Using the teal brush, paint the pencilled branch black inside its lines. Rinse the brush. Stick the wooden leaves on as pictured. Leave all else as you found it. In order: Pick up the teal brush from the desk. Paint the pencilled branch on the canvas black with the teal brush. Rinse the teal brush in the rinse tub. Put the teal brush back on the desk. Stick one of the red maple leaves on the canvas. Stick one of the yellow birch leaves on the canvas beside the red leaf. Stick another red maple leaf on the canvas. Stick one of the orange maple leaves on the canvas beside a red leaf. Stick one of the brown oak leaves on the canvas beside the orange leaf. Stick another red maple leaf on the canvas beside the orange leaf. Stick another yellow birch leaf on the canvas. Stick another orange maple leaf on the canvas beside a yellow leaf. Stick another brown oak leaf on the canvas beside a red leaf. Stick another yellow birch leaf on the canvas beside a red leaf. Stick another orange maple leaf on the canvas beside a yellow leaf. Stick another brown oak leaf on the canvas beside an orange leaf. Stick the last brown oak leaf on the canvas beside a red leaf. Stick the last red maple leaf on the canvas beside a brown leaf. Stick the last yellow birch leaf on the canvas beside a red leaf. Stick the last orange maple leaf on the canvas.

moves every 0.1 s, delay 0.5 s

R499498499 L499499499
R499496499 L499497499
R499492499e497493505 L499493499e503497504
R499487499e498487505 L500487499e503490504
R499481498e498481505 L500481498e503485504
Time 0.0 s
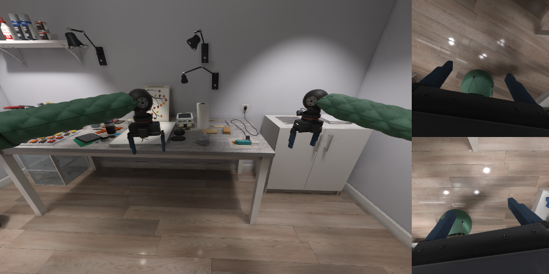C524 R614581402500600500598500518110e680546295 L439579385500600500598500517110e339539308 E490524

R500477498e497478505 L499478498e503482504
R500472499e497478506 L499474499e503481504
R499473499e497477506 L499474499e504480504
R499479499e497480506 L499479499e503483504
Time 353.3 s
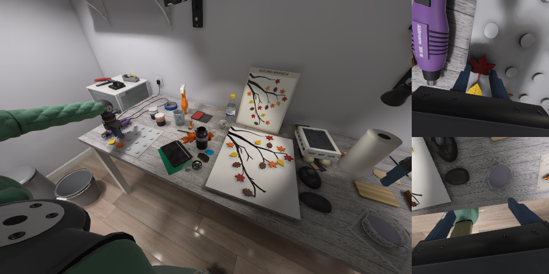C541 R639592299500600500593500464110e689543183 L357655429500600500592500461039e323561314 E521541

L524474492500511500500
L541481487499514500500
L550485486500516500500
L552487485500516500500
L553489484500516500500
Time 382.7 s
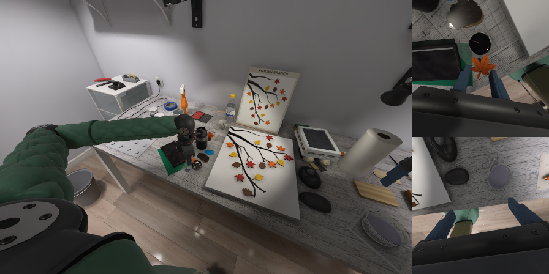C541 R639592299500600500593500464110e689543183 L481639364500600500530500405038e356590350 E521541

L548502481500510499500e557515519
L549503481500511499500
L549503481500511500500
L549503481500511500500e559500516
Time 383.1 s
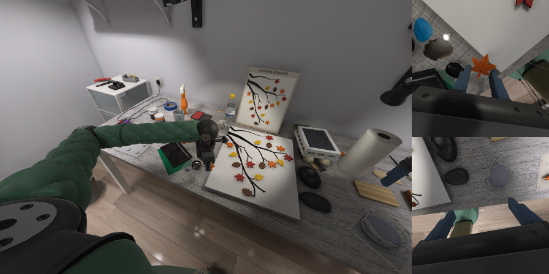C541 R639592299500600500593500464110e688543183 L503640356500600500513500401038e379600363 E521541

L548504482500511499500e557488516
L549504481500511499500e558494511
L548504481500511499500e557503505
L547505482500511499500
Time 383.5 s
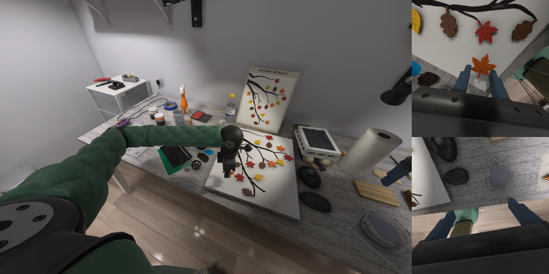C541 R639592299500600500593500464110e688543183 L525641347500600500497500400038e403607371 E521541

L546505482500510499500
L536504485500508500500
L526502489500506500500
L513501494
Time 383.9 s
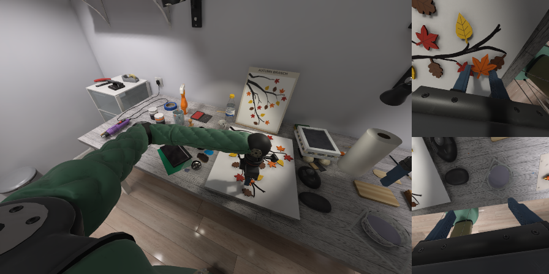C541 R638592299500600500593500464110e688543183 L547644339500600500480500402038e429606377 E521541

hold
L498498499500500499500
L498498500
hold
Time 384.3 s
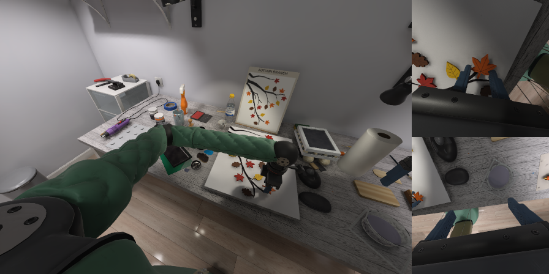C541 R638592299500600500593500464110e687543183 L566646332499600500465500406038e450607377 E521541

L499502499500497500500
L499505499500495500500
L498507500500494500500
L498507500500493500500
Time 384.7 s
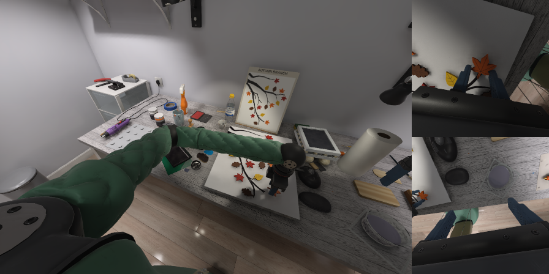C541 R638592299500600500593500464110e688543183 L570647330500600500463500407038e454608377 E521541

L498507500501494500500
L498507499501496500500
L499507499
L499506500
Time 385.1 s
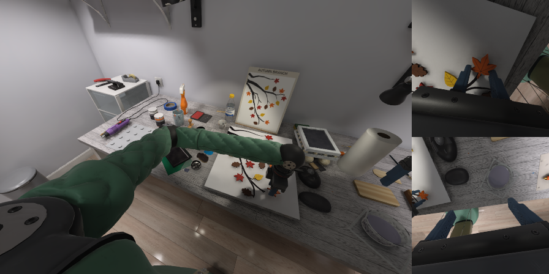C541 R638592299500600500593500464110e687543183 L570648330500600500466500406038e454609376 E521541

L499503500
hold
hold
L499501500
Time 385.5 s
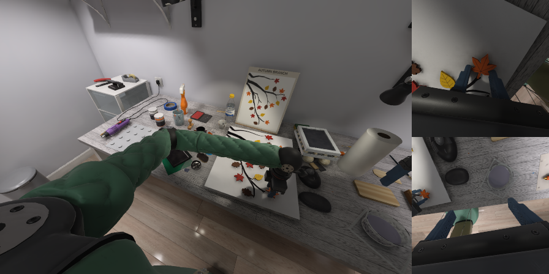C541 R638592299500600500593500464110e688543183 L569652330500600501475500403038e453611375 E521541

L499500500500500500510
L499499500
hold
hold
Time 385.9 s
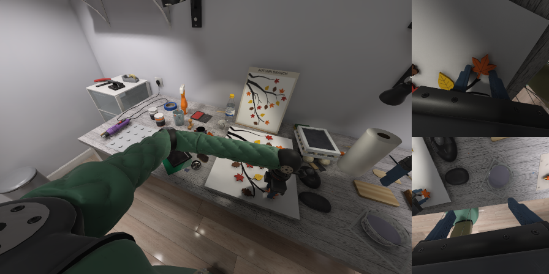C541 R638592299500600500593500464110e688543183 L570653331500600500475500403038e453612375 E521541

L499497499
L499493499
L499487499
L498475500
L496463501500499499540e503474511
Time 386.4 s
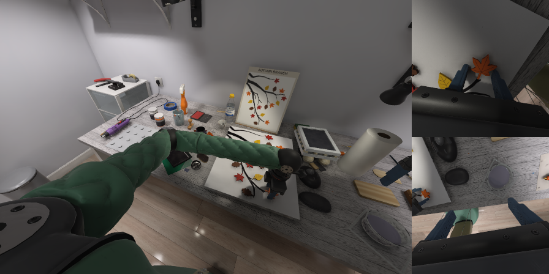C541 R638592299500600500593500464110e688543183 L570653331500600500475500403048e453612375 E521541

L487456505500496500540e495464515
L475455511500494500540e481453518
L465462517500492500540e467460515
L458468520500490500539e459475508
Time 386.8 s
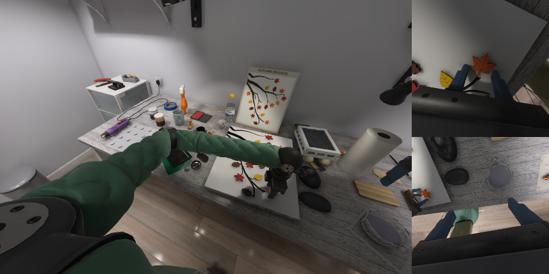C541 R638592299500600500593500464110e688543183 L570651330500600500475500403048e453611375 E521541

L456472521499489500500e454485503
L455471522499488500500e453481501
L456472521500488501500e452465503
L456472521500489501500e452464500
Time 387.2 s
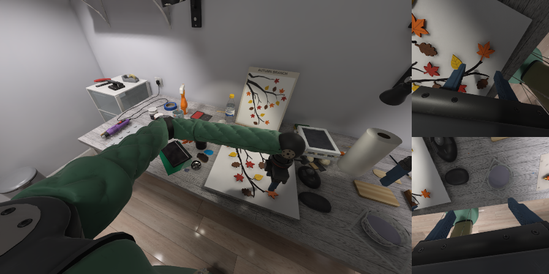C541 R638592299500600500593500464110e687543183 L566636332500600500479500402060e449596382 E521541

L456471521500489500500e451474495
L456472521500489500500
L456472521500489500500
L455471522500489500500
